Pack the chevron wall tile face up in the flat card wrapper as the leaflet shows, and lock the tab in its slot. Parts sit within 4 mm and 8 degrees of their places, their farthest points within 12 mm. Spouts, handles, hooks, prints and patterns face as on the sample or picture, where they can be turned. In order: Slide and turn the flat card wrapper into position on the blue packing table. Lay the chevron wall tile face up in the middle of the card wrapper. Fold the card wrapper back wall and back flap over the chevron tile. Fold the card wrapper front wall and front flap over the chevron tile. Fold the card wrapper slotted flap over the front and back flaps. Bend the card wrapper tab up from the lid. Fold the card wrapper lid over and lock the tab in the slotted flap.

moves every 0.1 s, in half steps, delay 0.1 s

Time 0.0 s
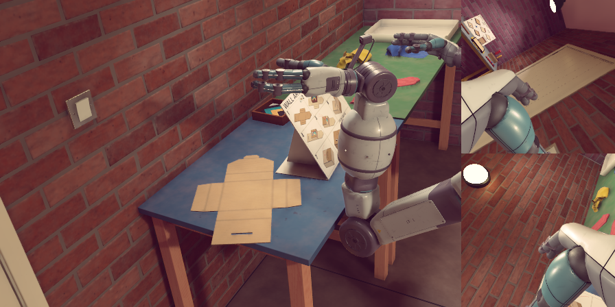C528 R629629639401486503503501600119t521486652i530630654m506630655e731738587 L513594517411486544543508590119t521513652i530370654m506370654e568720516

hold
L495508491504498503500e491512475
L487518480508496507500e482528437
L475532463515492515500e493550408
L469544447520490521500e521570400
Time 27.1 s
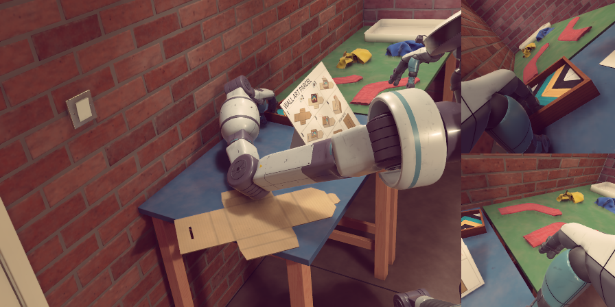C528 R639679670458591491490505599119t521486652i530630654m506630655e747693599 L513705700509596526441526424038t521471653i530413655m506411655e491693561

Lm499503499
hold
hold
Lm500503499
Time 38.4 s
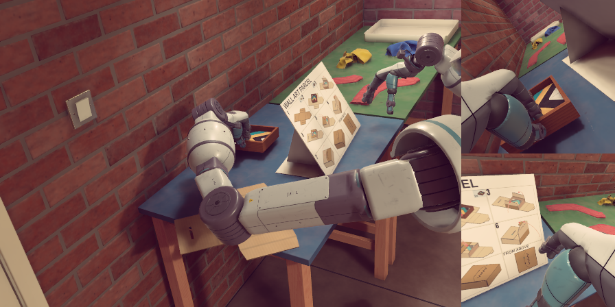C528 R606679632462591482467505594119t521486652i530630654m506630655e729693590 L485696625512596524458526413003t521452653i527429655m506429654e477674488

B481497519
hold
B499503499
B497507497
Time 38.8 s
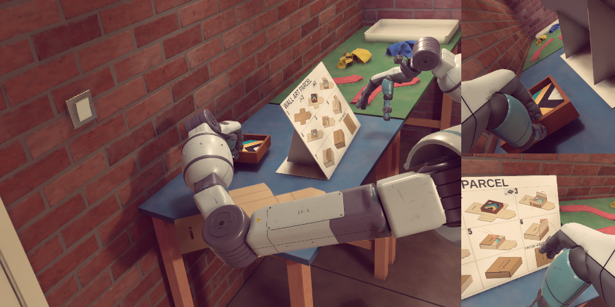C528 R601679624463591480462505593119t521486652i530630654m506630655e724693586 L480696611511597524462526411002t521452653i527429655m506429654e479674467

B493511497
B489514497
B486517496
B484520495
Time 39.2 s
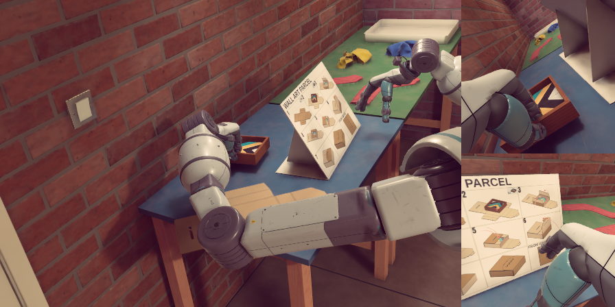C528 R599679620462591480463505593119t521486652i530630654m506630655e723693582 L478696608511597524461526412002t521452653i527429655m506429654e477674465

B483524494
B481527494
B478529494
B476531493
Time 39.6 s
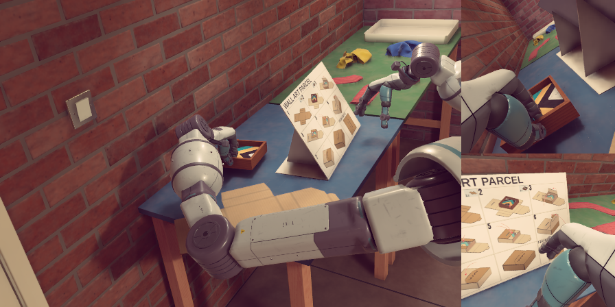C528 R595679610462590481465505593119t521486652i530630654m506630655e719693571 L474696600511597523460526412002t521452653i527429655m506429654e471674458

B475533492
B474535491
B473537491
B472539491
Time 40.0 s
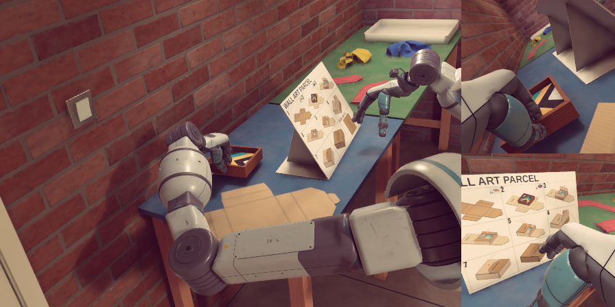C528 R590679596462590482467505594119t521486652i530630654m506630655e712693554 L469696589512597523457526413002t521452653i527429655m506429654e462674447

B471540491
Lt504471487 B471540491
B470540491
B470540490
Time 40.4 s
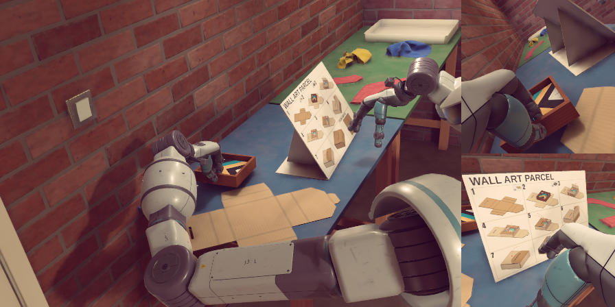C528 R582679578461591483470505595119t521486652i530630654m506630655e702693530 L461696574512597523455526415002t521452652i527429655m506429654e448674431

B470540490
B471540491
B472539491
B473538491
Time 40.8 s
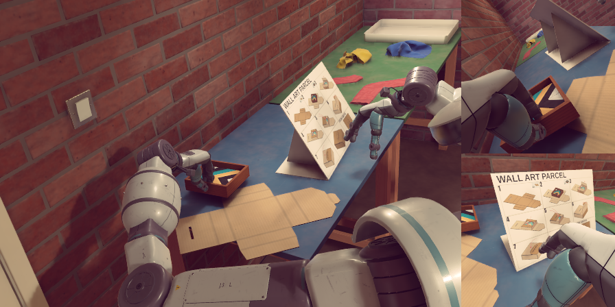C528 R576679564461591484472505596119t521486652i530630654m506630655e696693516 L454696563513597523453526416002t521452652i527430655m506429654e440674422

B474536491
B475534492
B476532493
B478529493
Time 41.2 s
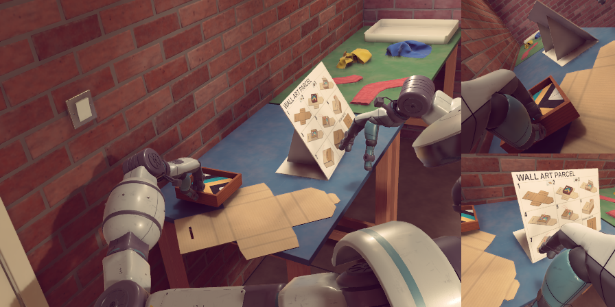C528 R569679550460591485475505597119t521486652i530630654m506630655e688693498 L448696552514597522451526417003t521452652i527430655m506429654e429674412

B480527494
B482524494
B484521495
B487518496
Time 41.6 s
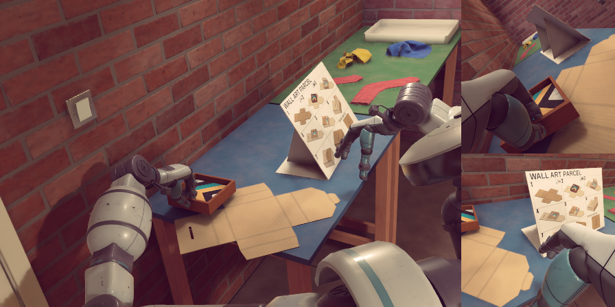C528 R564679539460591486476505597119t521486652i530630654m506630655e681693485 L442696544514597522449526418003t521452652i527430655m506429654e421674403

B489515497
B492511497
B494507498
B497504499
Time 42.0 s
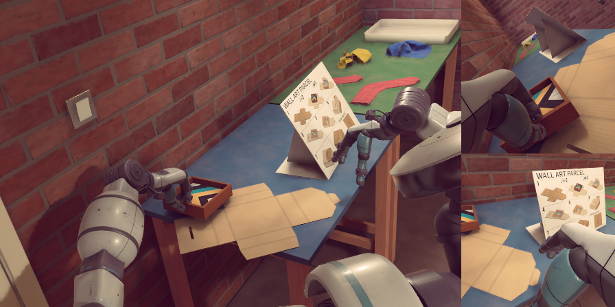C528 R561679534460591486477505597119t521486652i530630654m506630655e677693478 L439696540514597522448526418003t521452652i527430655m506429654e417674399

hold
hold
hold
hold
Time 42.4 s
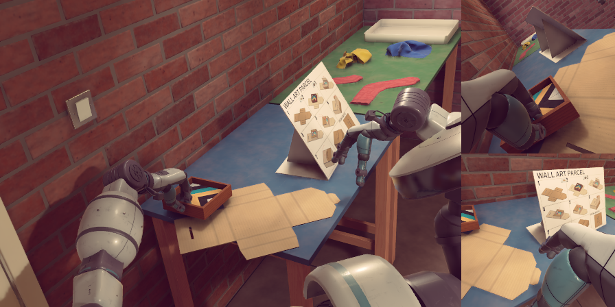C528 R561679534460591486477505597119t521486652i530630654m506630655e677693477 L439696540514597522448526418003t521452652i527430655m506429654e416674398

hold
L507498498501504498500
L515500497501512498500
L526500493502520497500
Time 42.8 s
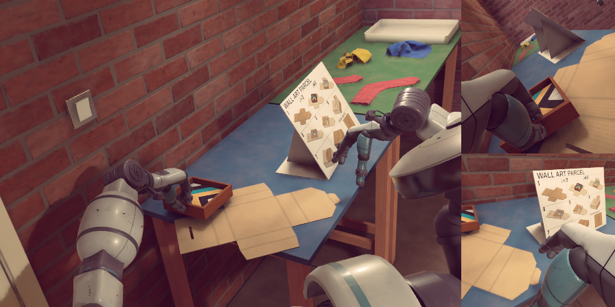C528 R561679534460591486477505597119t521486652i530630654m506630655e677693477 L440696539515597522447526419002t521452652i527430655m506429654e416674398

L536500490502528497500
L543498488502532497500
L548500487502534497500
L550500489504536495500
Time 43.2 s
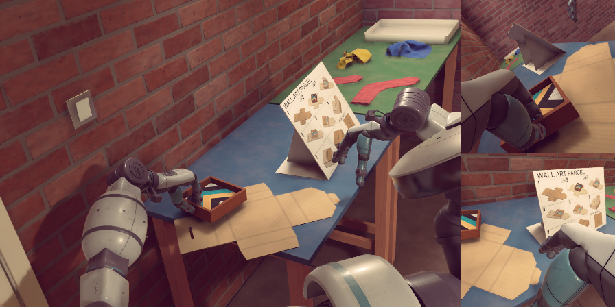C528 R561679534460591486477505597119t521486652i530630654m506630655e677693477 L450696537521596519430528435002t521452652i527430655m506429654e419677403

L550500489504538495500
L549500490501538496500
L548500487501536496500e520504536
L550504489501534496500e519502533
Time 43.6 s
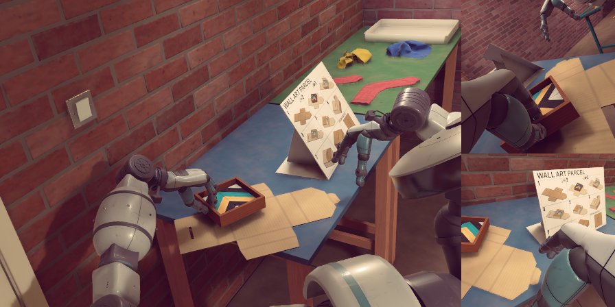C528 R561679534460591486477505597119t521486652i530630654m506630655e677693477 L460697534528595514416532456003t521452652i527430655m506429654e423679410

L550508489501534496500
L550512489502532497500
L547512489502526497500
L535510492500518497500t504471488i502525488
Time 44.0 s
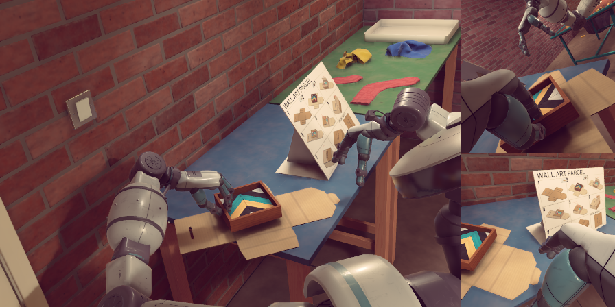C528 R561679534460591486477505597119t521486652i530630654m506630655e677692477 L470699532532594510409533475002t521452652i527430655m506429654e427680415

L522506495500512497500
L510502497
Lt503471488i498522490
L498498499498502499500
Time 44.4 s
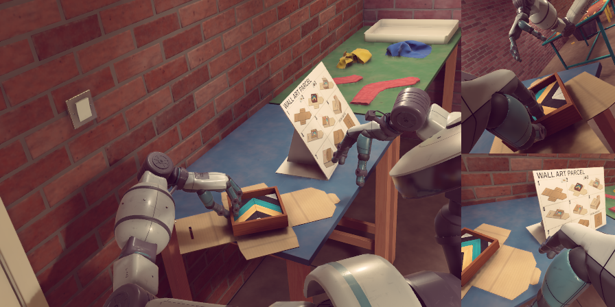C528 R561679534460591486477505597119t521486652i530630654m506630655e677692477 L474700531533594507408534482003t521453653i531431654m506428655e429682418

hold
Lt505471488i502524489
hold
Li504525489
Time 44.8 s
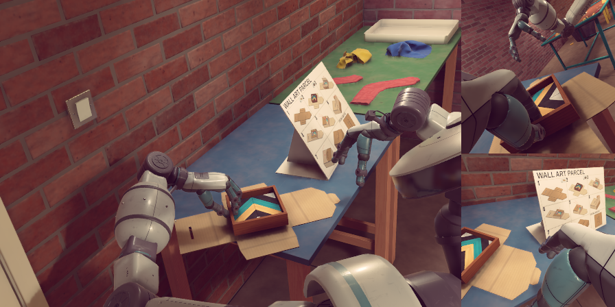C528 R561679534460591486477505597119t521486652i530630654m506630655e677692477 L474700531533594506408534482003t519453652i524430654m506429654e429682419

L500500500501496498500
L502504501501492498500
L500510500501492498500
L499514502503492500500
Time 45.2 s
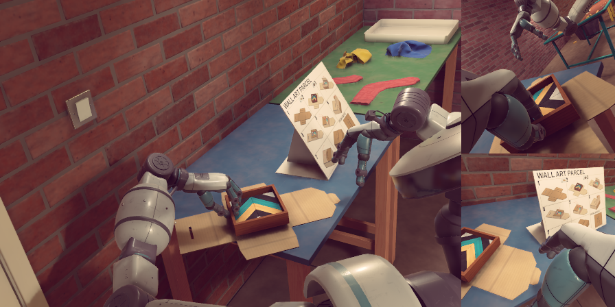C528 R561679534460591486477505597119t521486652i530630654m506630655e677693477 L474701531533594508408534479003t520453653i527430654m506429654e429682418

L499514502
L500508500500496500500
L500504500
hold
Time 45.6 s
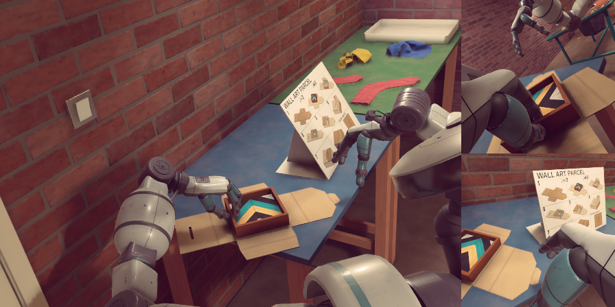C528 R561679534460591486477505597119t521486652i530630654m506630655e677693477 L474703531532594509409534476003t520453653i527430655m506429654e428684415

hold
hold
R492502504 Lt503485495i501513495m500506497
R485502509500500497500 Lt500501500i500501500m500501500
R474504513501500496500 Li500499500m500499500
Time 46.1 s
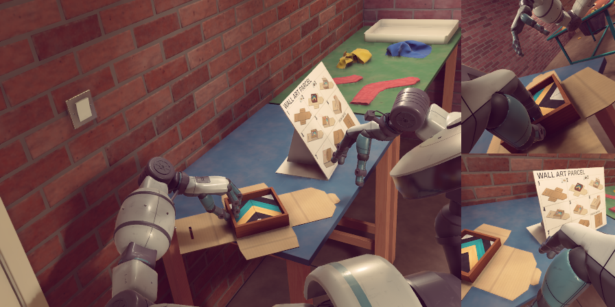C528 R560679534460591486477505597119t521486652i530630654m506630655e676693477 L474703531532594509409534476003t520453653i527430655m506428654e428684415

R463506517501500493500 L500502500t500501500
R457510522501500493500 L500496500i500500499
R454508522501500493500 L500490500t500501500i500500499m500499500
R456510523502500491500 L500476500t500505500i500495500m500495500
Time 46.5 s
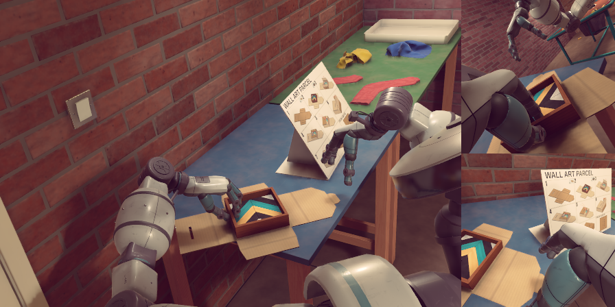C528 R552681538465592486477506597119t521486652i530630654m506630655e669691481 L474703531532594509409534476008t519455653i527428655m506427655e428684415

R454508522503500493500 L501466498498496499500t501510500i501491500m500491499e493484499
R454506522502500494500 L504464498495490496500t502512500i502489500m500490500e488484493
R454508522501500493500 L507474498492484494500t502508500i502493500m500494500
R453508524502500491500 L508486496490476490500m500498500
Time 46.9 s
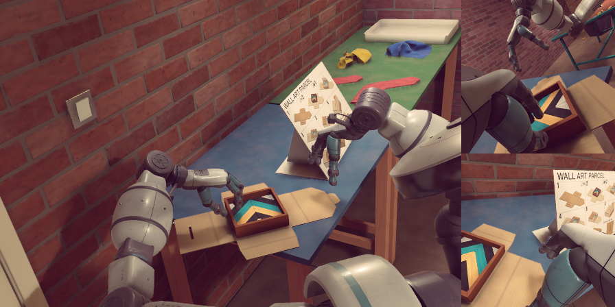C528 R543683543470594486477507597119t521486652i530630654m506630655e658689486 L475696531534594509411535471027t521466653i528418654m506417654e427681415

R453508524502500491500 L509492495487470487500
R454508522502500494500 L511494493486468486500i501500500
R454508522502500494500 L512492494487468487500
R454508522502498494500 L512494494487468487500
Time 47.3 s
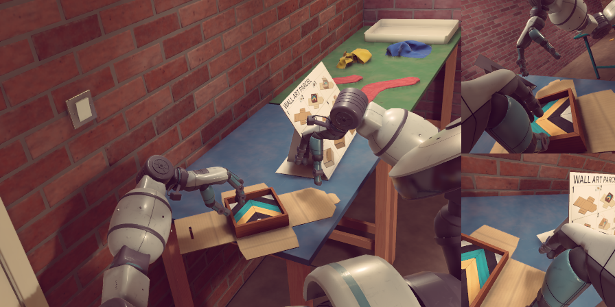C528 R533685548475596487478507597119t521486652i530630654m506630655e648686490 L477694530540591507423538449030t521467653i530417655m506417654e424682409

R454508522502498491500 L512494494487468487500
R454510522502500491500 L512496494486468486500
R453506521502500494500e454476512 L512496494486470486500e482490462
R454510522502500494500 L511496493487470487500
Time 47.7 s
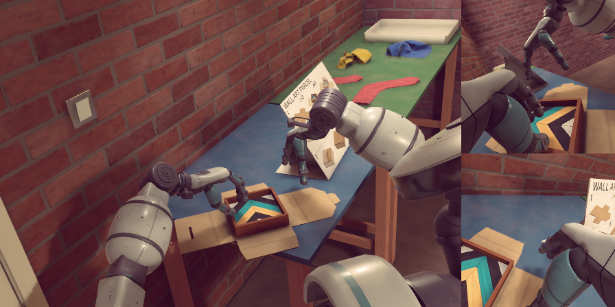C528 R524687553481597487477508597119t521486652i530630654m506630655e637683493 L480693529546588508440537429030t521467653i530417655m506417654e420683402

R456506523503500493500 L511494493487468487500
R454510522502500491500 L513496493487468487500
R451508523501500493500 L511494493487468487500
R453510521502500494500 L511494493487468487500
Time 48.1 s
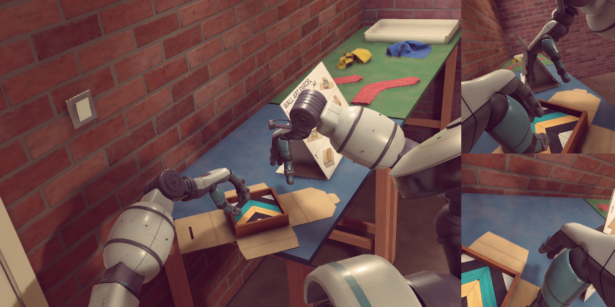C528 R514688558487598488477509597119t521486652i530630654m506630655e626678495 L483692528552585510462534414030t521467653i530417655m506417654e417680394

R454508522503500493500 L511494493486468486500
R456508523503500493500 L513494493486468486500
R454510522501500493500 L512494494486468489500
R454510522502500494500 L512496494486468489500
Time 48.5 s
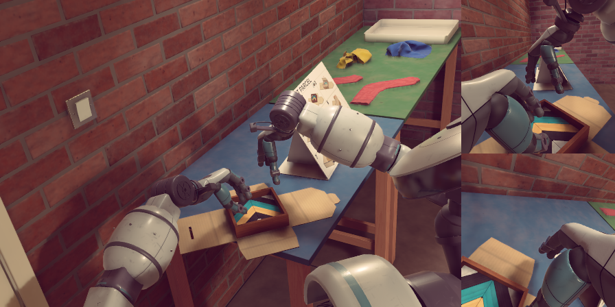C528 R505691562492599488478510597119t521486652i530630654m506630655e614674495 L485690526558580514486526405030t521467653i530417655m506417654e414676388

R453508524503500493500 L512492494487468487500e490478484
R454510522503500492500 L513494493486468486500
R453506521503500493500 L512494492484468488500
R455508521502500494500 L511496493486470489500
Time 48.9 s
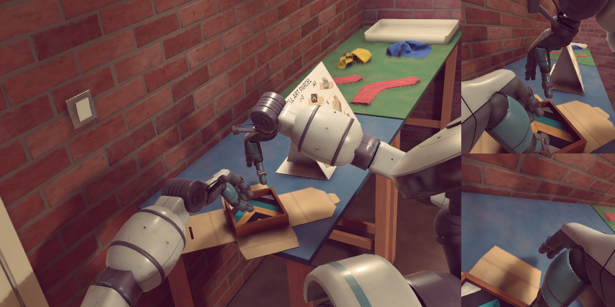C528 R496693567498599489478510597119t521486652i530630654m506630655e601668495 L488689525561577519511516402030t521467653i530417655m506417654e412673385

R459508519502498494500 L511494496487472490500
R470508515501500496500e465472495 L510496497491478493500
R480504509502500497500e480474499 L508496496494486495500
R492500507e494484501
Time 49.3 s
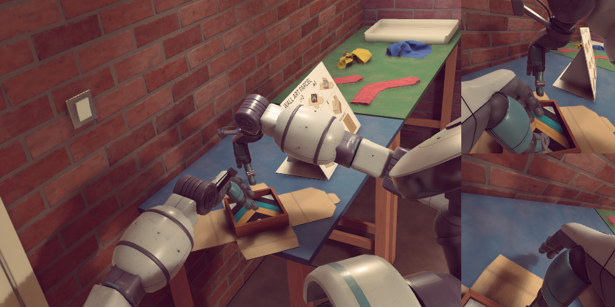C528 R488694571502599489478511597119t521486652i530630654m506630655e590662493 L490688525562574524529506405030t521467653i530417655m506417654e411672385

hold
L500502500500500500500
hold
hold
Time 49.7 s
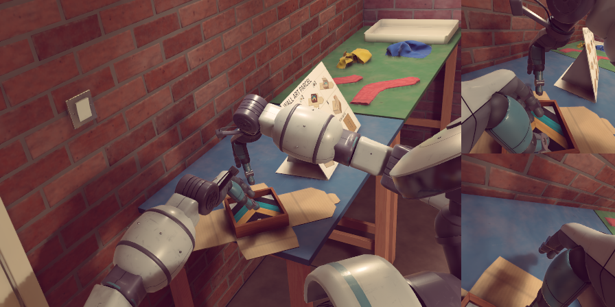C528 R488694571503599490478510597119t521486652i530630654m506630655e589660493 L490688524562574524531506405030t521467653i530417655m506417654e411672385

Rt522511503i501509497m500504500
Rt559547496i503525488m500520496
Rt574584475i505534479m500538488
Rt548607450i507539469m501548477
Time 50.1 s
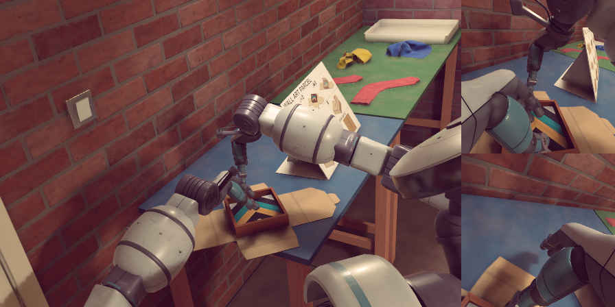C528 R487694571503600490478510597112t563511654i532645647m506643653e589660493 L490688524562574524531506405030t521467653i530417655m506417654e411673385

Rt497600443i505524478m501533481
Rt474564461m500519485
Rt481525486m500507493
Rt491505500i499491508m500500499
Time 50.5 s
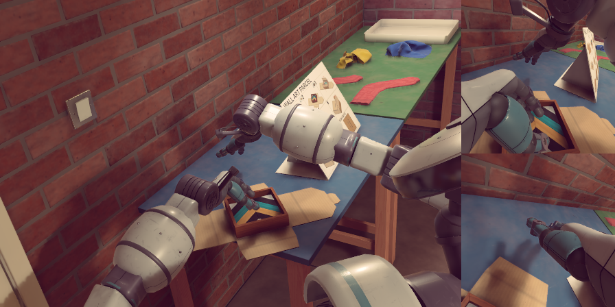C528 R487694571503599490478510597036t579624593i537675621m506686629e589660493 L490688524562574524530506405030t521467653i530417655m506417654e411672385

Rt501498502i497464518m500476514
Rt502497502i496439514m500444518
Rt502497503i497443501m501434506
Rt503497502i499461491m501447494
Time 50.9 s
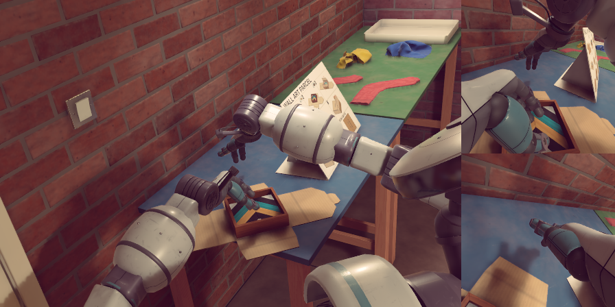C528 R487694571503599490478510597000t580622596i534626639m506646647e589660493 L490688524562574524530506405030t521467653i530417655m506417654e411673385

Rt502498502m500473492
Rt502498501i500494497m500489496
Rt502498501
Rt502498500 L502500501i500501500m500501500
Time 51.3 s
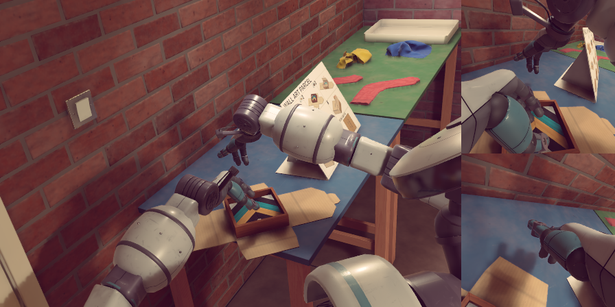C528 R487694571503599490478510597000t582619599i533601630m507606638e589660493 L490688524562574524530506405030t521467653i530417655m506417654e411672385

R499508502t501499500 L509506502t500496500i500505500m500505500
R499520504e503498502 L516516502t500492500i500508500m500508500
R501538506e507498503 L523528506t500490500i500505500m500505500
R501548508e504508501 L528536510t500497500i500505500m500505500
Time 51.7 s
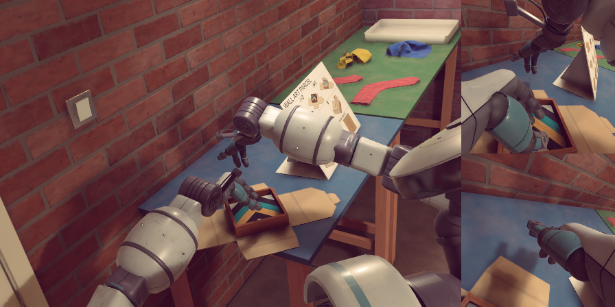C528 R487697572503599490478510597000t583618599i533601630m507606638e589660493 L492690525562574524530506405019t521462653i530423655m506422654e412674386

R499554507e502520497 L527540511t500498500i500504500m500504500
R500558503 L520540511i500502500m500501500
R501552498 L510532513t501488497i500507497m500503498
R502544494 L506526512t500499500i500501500m500501500e505508509
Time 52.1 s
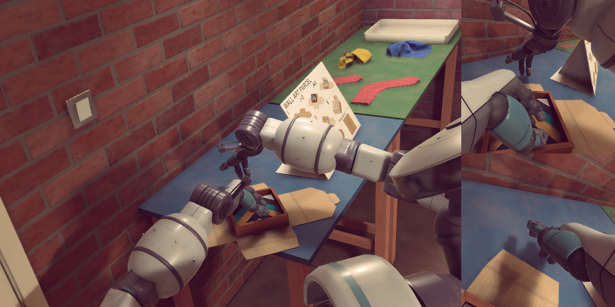C528 R487708573503599490478510597000t583618599i533601630m507606638e590663493 L497698527562574524530505405012t521459653i530427655m506426654e414678389

R503532490 L500522513t500498500i500502500m500501500
R504522485 L497518513t501493497i500506498m500503499
R505512484 L497516510t500503501i500499500m500498501
R504506483 L498516506t500496499i500502499m500499501
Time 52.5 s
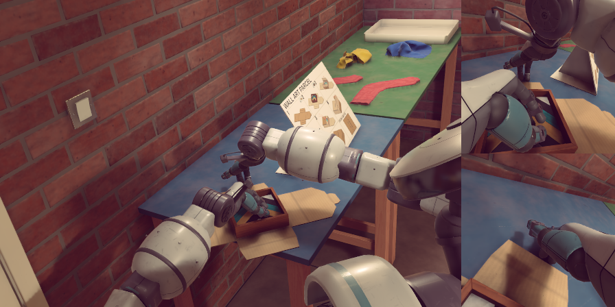C528 R488714570502600491478510597000t583618599i533601630m507606637e592669492 L498701530563574525530506405000t522451651i530432653m506432651e415680391

R501506486 Lt501492498i499505499m500499502
R500508490m500496500 Lt501487496i499508498m500499502
R501508493 Lt501492498i500505499
Rm500494500 L499512502t499509503i501494502m499490506
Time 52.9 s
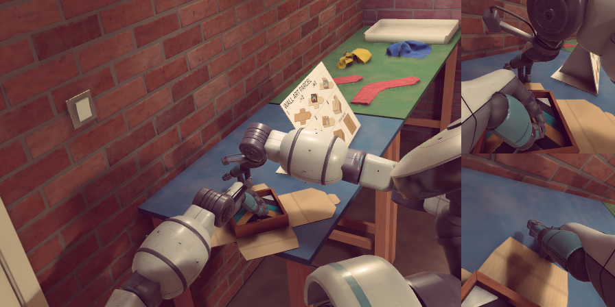C528 R489714568502600491478509597000t583618599i533601630m507609637e594670493 L497702530562574525530506405000t522448650i529433653m507436650e416680391

Rm500493500 Lm499488507
Lm498486507
Rm500492500 Lm498484508
Rm500491500 Lm498482508
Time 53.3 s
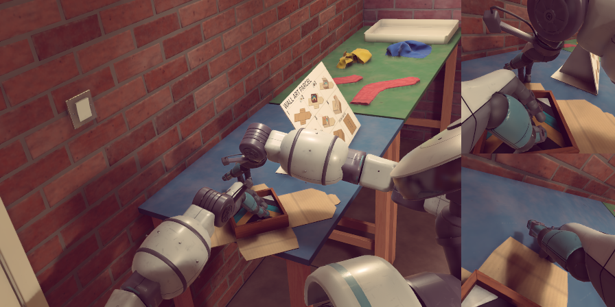C528 R489714568502600491478509597000t583618599i533601630m507609637e595670493 L497701530562574525530506405005t521457653i530428655m506435650e416680391

Rm500490500 Lm498481509
R498506499 Lm498480509
R498500496m499489499 Lm499480509
R499492494 Lm499479508
R499486494497502500500m500488498 Lm499478508
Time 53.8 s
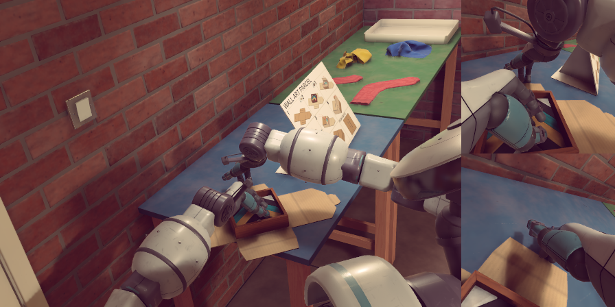C528 R489714568502600491478509597000t583618599i533601630m507609638e594670493 L497701530562574525531506405007t521457653i530428655m506432652e415680391

R499480492 Lm498478508
R500474487m500487497 Lm498479508
R501470483m500486497e511484506
R502468478m500485496
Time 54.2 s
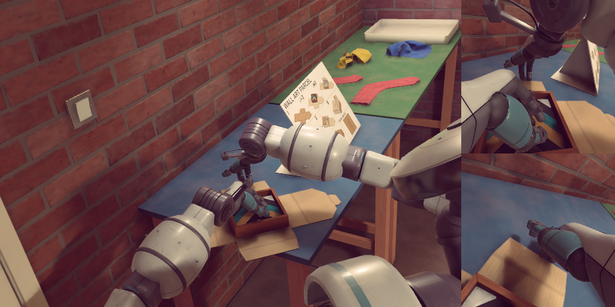C528 R489709567502600491478510597000t583618599i533601630m506609639e595669493 L497701530562574525531506405009t521457653i530428655m506428654e415680391

R503466474m501485496 Lm498481507
R502468468m501485496
R504470463
R507474457m501486497
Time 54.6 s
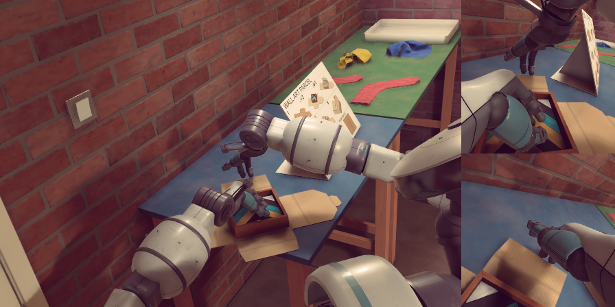C528 R490701563502600492478509597000t583618599i533601630m506607637e598666495 L497701530562574525531507405010t521457653i530428655m506426655e415680391

R504484460
R502494471m500491501
R500502484m500496502 Lm498484506
Rm500499503
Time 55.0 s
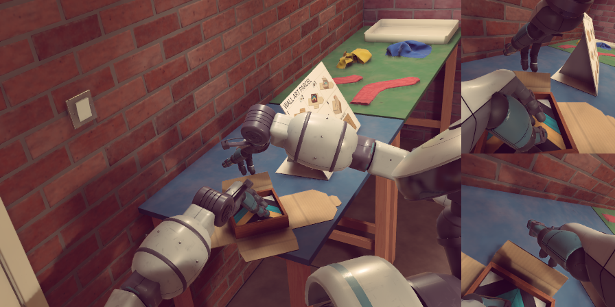C528 R492695556502600492478508597000t583618599i533601630m507595633e601665495 L497700530562574525531507405011t521457653i530428655m506424655e415680391

Rm500503504 Lm498486506
Rm500505504
Rm500506505
Rm501505504 L499522504m498487505
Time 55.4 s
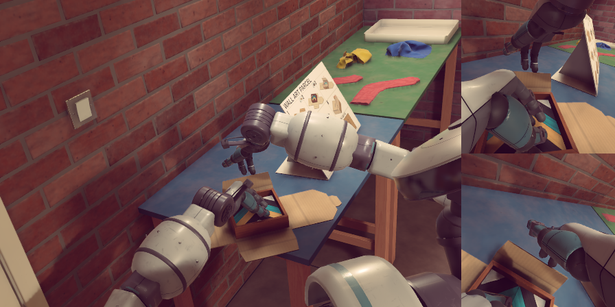C528 R492694555502600491478509597000t583618599i533601630m507599635e601665495 L497700530562574525531507405010t521457653i530428655m506425656e415680391

Rm501504504
Rm501502503 Lm498488505
Rm500501502 Lm498488504
Rm500498501 Lm499489504
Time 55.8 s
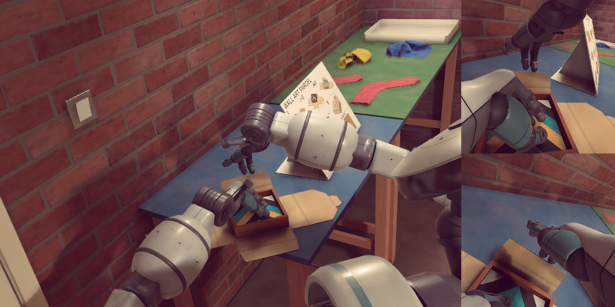C528 R492694555502600492479508597000t583618599i533601630m507608638e601665496 L497700530562574525531507405010t521457653i530428655m506425656e415680391

hold
Rm500495501 Lm499489504
R497514500 Lm498490504
R497510508m500494500
R496510517496502499500m500493500
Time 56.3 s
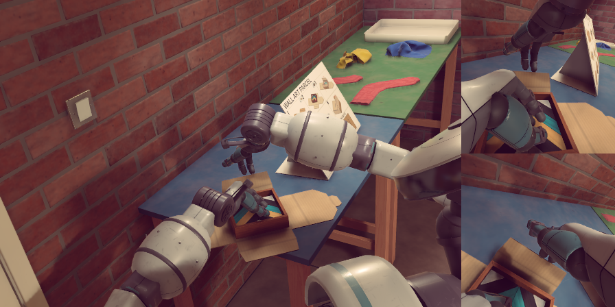C528 R492694555502600492478508597000t583618599i533601630m507609638e601665496 L497701530562574525530507405010t521457653i530428655m506425655e415680391

R490522538e480490497 Lm499491504
R486540556e471492495
R487558558m500501499 L500520500m499492504
R491572547499502502500m500503499 L501520496
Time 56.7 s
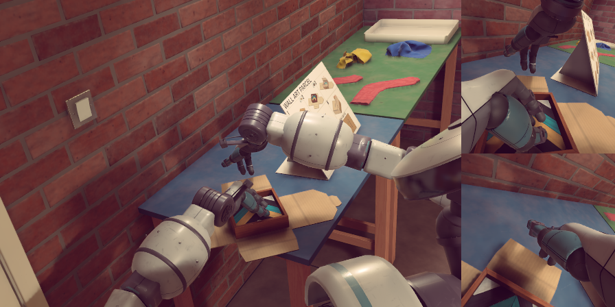C528 R490699563503599490479511597000t583618599i533601630m507602638e596664494 L497701530562574526530507405010t521457653i530428655m506425655e415680391

R497568523499502504500 L501520496
R503554500499500507500 L502520494m498494503
R510524478500500510500
R516492461500502513500e556526506 L502520497m498497502
